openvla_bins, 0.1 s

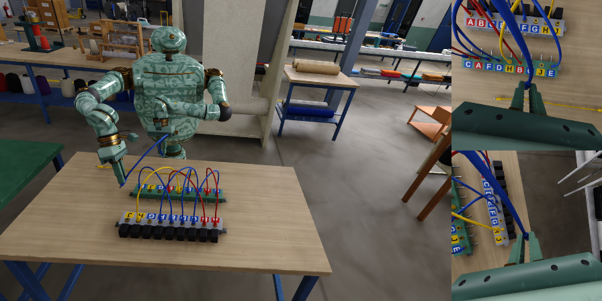R -351 96 809, 19 95 25, 7 24 -97, 10. L -293 3 1097, -5 95 30, -99 -7 9, 11. Base. Camera 870, 9 -82 -56

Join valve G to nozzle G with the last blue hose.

134 137 141 131 145 123 0 125 142 124 113 123 128 0 128 128 128
